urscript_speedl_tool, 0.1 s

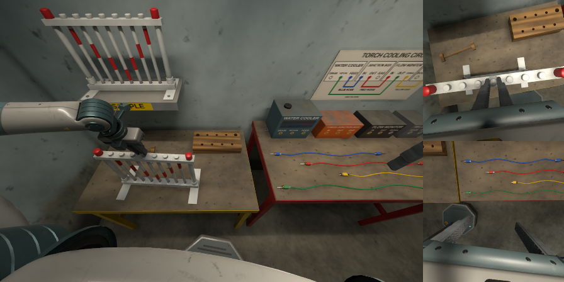R 584 346 195, 0 100 0, 99 0 -15, 128. L -304 494 360, 1 97 25, 100 0 -5, 20. Base. Camera 827, 0 76 65, 100 0 0

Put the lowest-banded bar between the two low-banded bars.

speedl(in_tool([0.000, 0.000, 0.000, 0.00, 0.00, 0.00]), a=5) # right
rq_move(0) # right
speedl(in_tool([-0.007, 0.001, 0.040, 0.00, 0.00, 0.00]), a=5) # left
rq_move(254) # left
set_base([0.000, 0.000, 0.00])
